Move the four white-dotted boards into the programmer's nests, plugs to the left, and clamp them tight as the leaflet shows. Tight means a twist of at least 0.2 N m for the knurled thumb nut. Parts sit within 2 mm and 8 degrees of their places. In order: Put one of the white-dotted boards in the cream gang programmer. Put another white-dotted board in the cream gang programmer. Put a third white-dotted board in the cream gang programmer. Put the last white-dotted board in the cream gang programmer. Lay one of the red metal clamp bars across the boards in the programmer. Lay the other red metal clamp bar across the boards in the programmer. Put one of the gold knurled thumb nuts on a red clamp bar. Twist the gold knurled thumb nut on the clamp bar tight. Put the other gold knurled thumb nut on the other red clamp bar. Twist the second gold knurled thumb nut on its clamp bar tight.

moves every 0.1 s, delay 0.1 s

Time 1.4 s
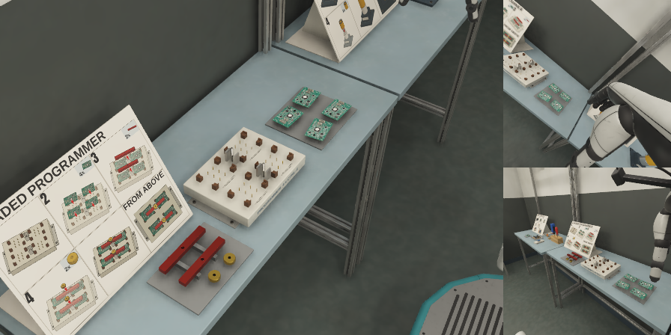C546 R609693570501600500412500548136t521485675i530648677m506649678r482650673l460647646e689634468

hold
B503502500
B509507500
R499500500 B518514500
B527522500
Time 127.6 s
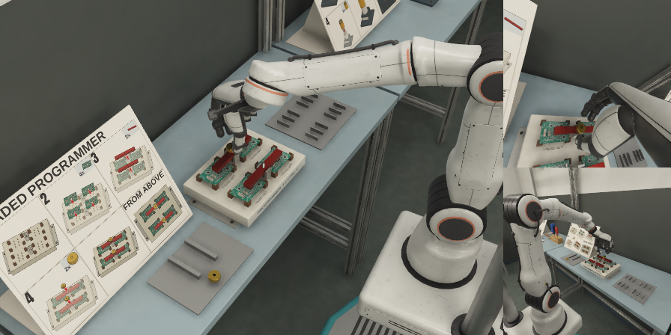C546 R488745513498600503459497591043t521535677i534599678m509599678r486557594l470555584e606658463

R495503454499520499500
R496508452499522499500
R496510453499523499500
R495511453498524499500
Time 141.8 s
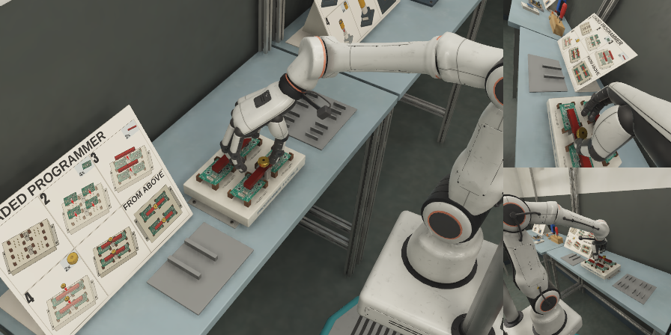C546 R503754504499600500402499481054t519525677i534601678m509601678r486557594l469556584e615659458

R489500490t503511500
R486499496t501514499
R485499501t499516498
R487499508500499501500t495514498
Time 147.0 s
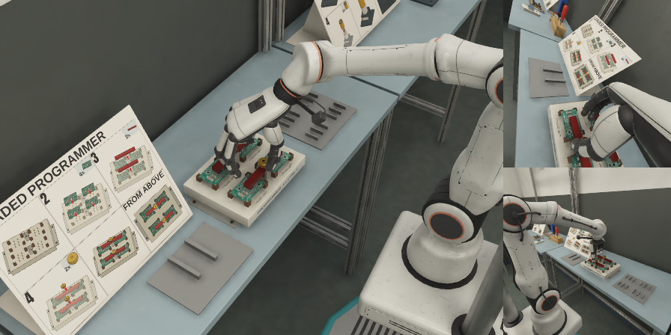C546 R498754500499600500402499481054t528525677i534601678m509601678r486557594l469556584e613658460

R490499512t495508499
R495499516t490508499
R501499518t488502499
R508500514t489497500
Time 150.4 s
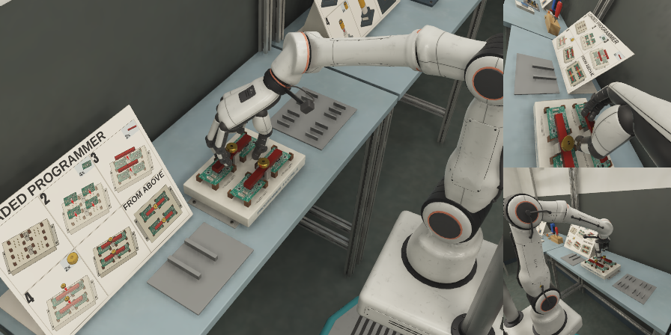C546 R497754509498600500402498481046t520533677i534601678m509601678r486557594l469556584e609658462

R514500494
R510500491t505497500
R508500488t507498500
R504501486t508500500
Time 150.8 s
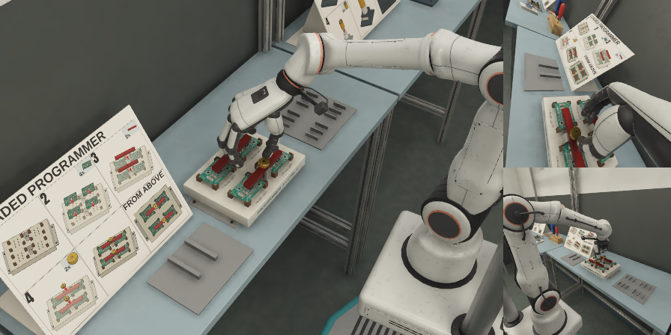C546 R502754507498600500402498480049t516531677i534601678m509601678r486557594l469556584e614659458

R500500486t509502500
R495500486t510505500
R491501487t511508500
R485500488t506511499
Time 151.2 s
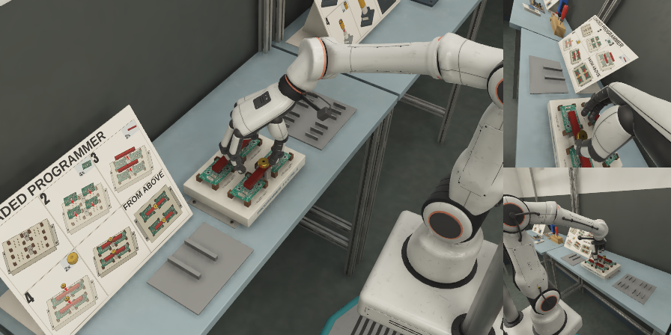C546 R502754501499600500402499480054t524525677i534601678m509601678r486557594l469556584e615659458

R481499491t501511499
R477499503t498507499
R478499516t495500500
R492500525t495497501
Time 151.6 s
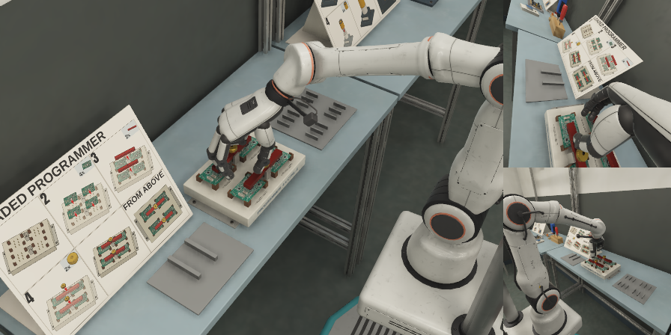C546 R493754501499600500402499481043t526536676i534601678m509601678r486557594l469556584e608658463

R510500526
R519499515t498498500
R521499502
R518500496
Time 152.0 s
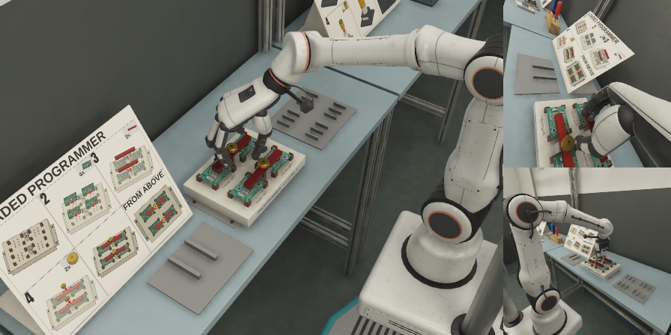C546 R496754509498600499402498481045t521534677i534601678m509601678r486557594l469556584e609658462

R515501494t502496501
R511501491t504494501
R508501488t507493502
R504502486t509494501
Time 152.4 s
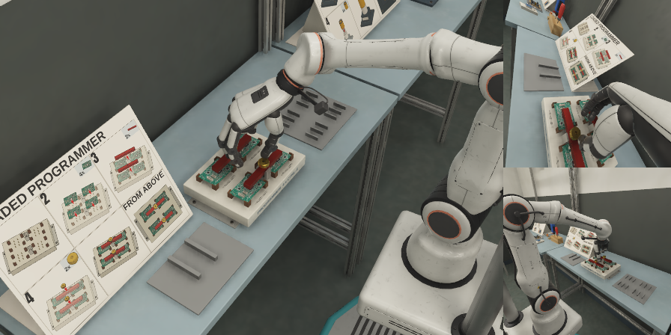C546 R502754507498600500402498480046t515533676i534601678m509601678r486557594l469556584e614659458

R500501485t511498501
R496501487t510504500
R492500488t507507500
R486499489t503509499
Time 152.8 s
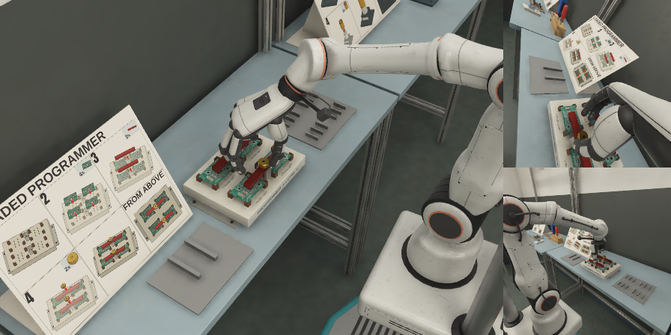C546 R502754501498600500402499481054t526526678i534601678m509601678r486557594l469556584e615659458

R481499491t499508499
R478500503t497505499
R479499516t495500500
R493499525t495499500
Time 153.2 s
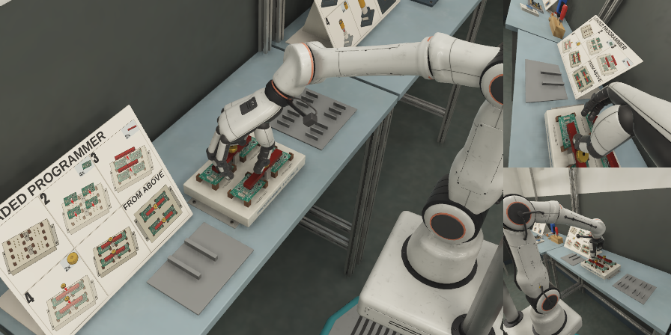C546 R493754500499600500402499481045t525534677i534601678m509601678r486557594l469556584e608658462

R509499527
R519500516
R522500503
R519500495t500499500
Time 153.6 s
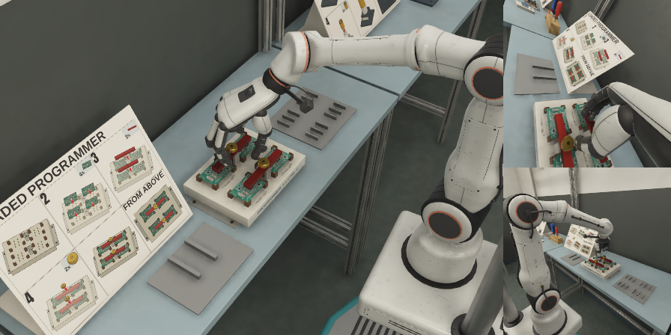C546 R496754509498600499402498481045t521534676i534601678m509601678r486557594l469556584e609658462

R515500493
R511501491t505495501
R508501488t507494502
R504502486t510495502
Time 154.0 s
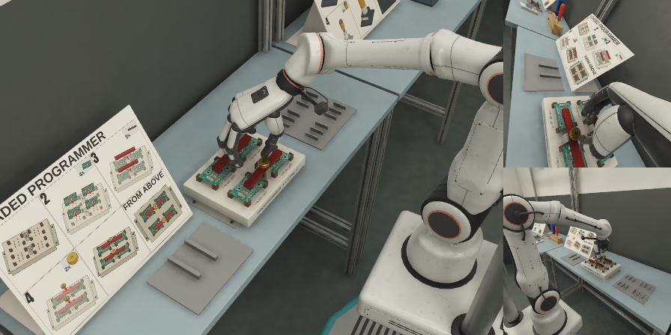C546 R502754507498600500402498480046t515533676i534601678m509601678r486557594l469556584e614659458

R500501486t511499501
R496501487t510504500
R491500488t507507499
R486500489t503509499
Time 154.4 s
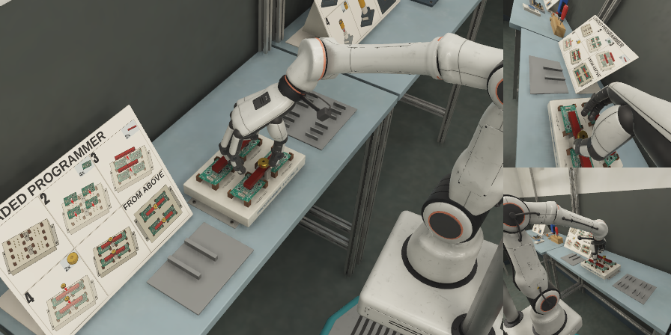C546 R502754501499600500402499481054t526526678i534601678m509601678r486557594l469556584e615659458

R482499491t499509499
R478499503t497506499
R478499516t495501500
R493500525t495498500
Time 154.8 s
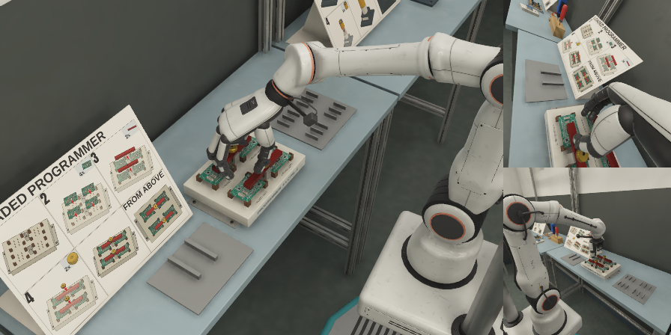C546 R493754501499600500402499481044t525535677i534601678m509601678r486557594l469556584e608658463

R510500526
R519499515
R522499503
R519500496
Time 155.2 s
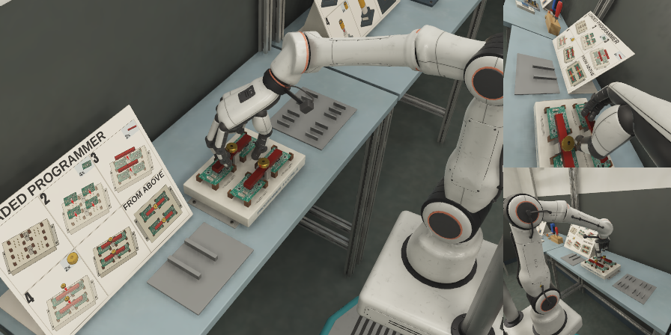C546 R497754509498600500402498481046t520533677i534601678m509601678r486557594l469556584e609658462

R514501494
R510501491t505496501
R509501489t507495501
R511503492499500500500t510494502
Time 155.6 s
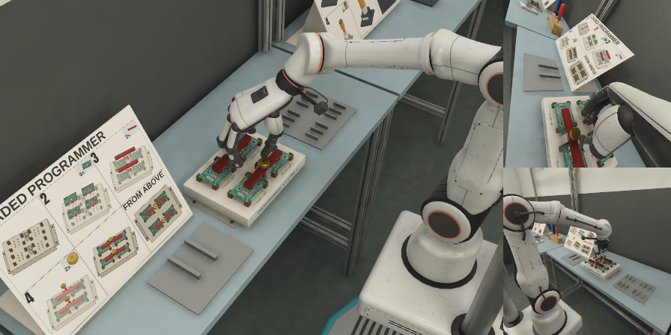C546 R502754507498600500402498480045t514534676i534601678m509601678r486557594l469556584e614659458

R513503497t511498501
R512502501t507500500
R509501502t500502500
R505501501499501500500t497502500
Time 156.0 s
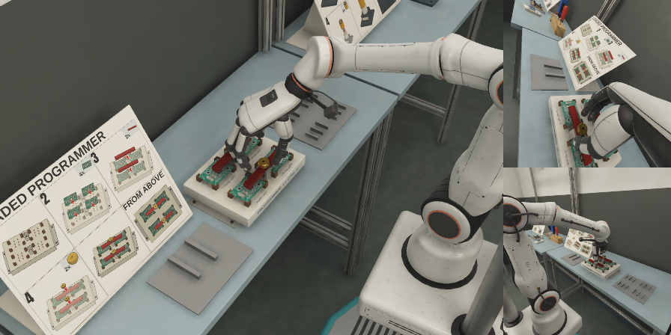C546 R507755506497600500402497480049t526530677i534601678m509601678r486557594l469556584e616659456

Rt496502500
R500499500500500500500
hold
hold
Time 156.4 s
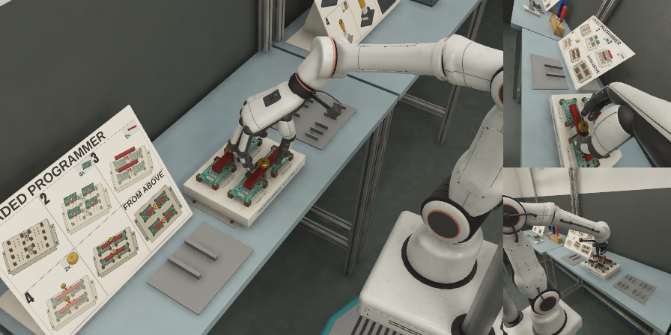C546 R507755506497600499402497481047t522532677i534601678m509601678r486557594l469556584e617659456

hold
R500500500
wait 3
Rt500506500i500494500m500495500
hold
Rt500506500i500494500m500495500
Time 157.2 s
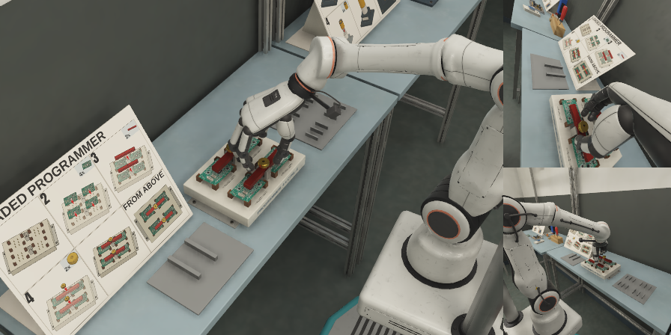C546 R507755506497600499402497481039t522536677i534596678m509597678r486557594l469556584e616659456

Rt500505500i500494500m500495500
Rt499505500i500494500m500495500
Rt499505500i500494500m500495500
Rt500505500i500493500m500495500
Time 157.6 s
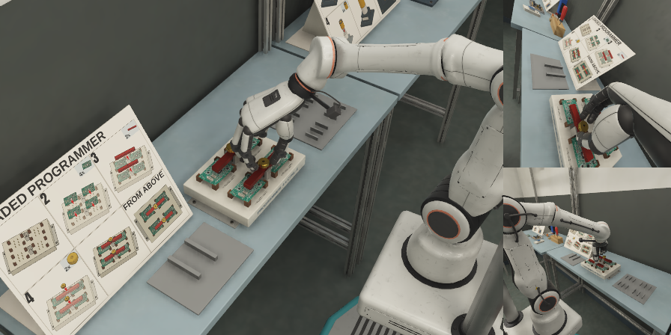C546 R507755506497600499402497481026t521542677i534589678m509591678r486557594l469556584e616659456

Rt500502500i500494500m500495500
Rt500500499i500493500m500494500
Rt500500499i499498499m500494500
Ri499499499m500494500
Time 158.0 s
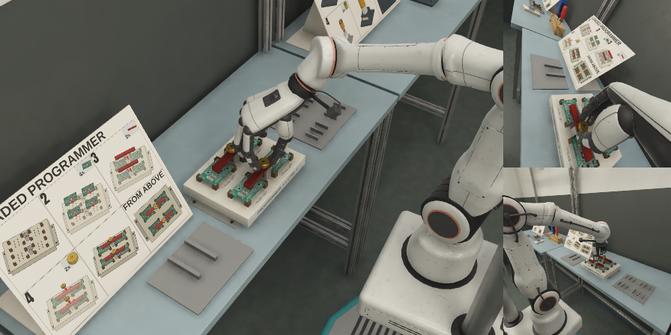C546 R507755506497600499402497481021t521542677i534584679m509584678r486557594l469556584e616659456

Rm500498500
R501500500t501514497i499490498m500495497r500501498l501500499
Rt502525493i498484496m499490495r500500496l501501496
Rt502526492i497484495m499489494r500500496
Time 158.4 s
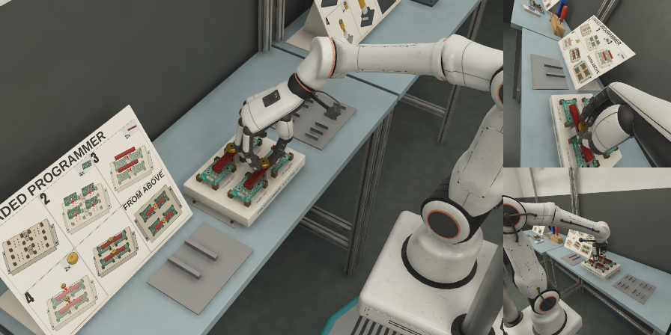C546 R507755506497600499402497481017t521544677i534583679m509582678r486557592l470556583e616659456

Rt503526492i497484495m499488495r500500496l501501496
Rr500500496l501501497
Ri497484494r500500496l501501497
Rr500501496l500501497
